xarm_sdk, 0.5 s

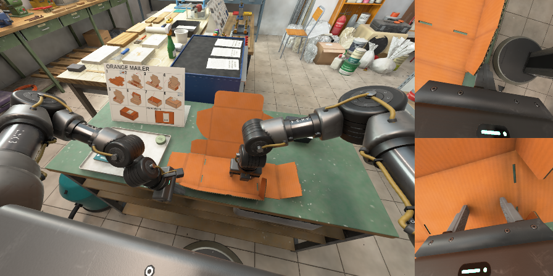R 456 -59 16, 18 1 -98, 5 -100 0, 70. L 335 166 23, 16 -43 -89, -99 -11 -13, 0. Base. Head 12 50. Camera 121 17 633, 63 13 -76, 21 -98 0
right.set_servo_cartesian([455.7, -59.4, 16.1, 180.0, -10.3, 2.9])
right.set_gripper_position(539)
left.set_servo_cartesian([335.3, 165.5, 22.7, -171.8, -26.1, -87.2])
left.set_gripper_position(0)
base.move(0.0, 0.0, 0.0)
head.move(12.0, 50.1)

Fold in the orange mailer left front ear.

right.set_servo_cartesian([455.1, -60.4, 2.3, 180.0, -9.8, 2.9])
left.set_servo_cartesian([416.8, 119.3, 51.5, -172.7, -35.4, -86.9])
left.set_gripper_position(1)
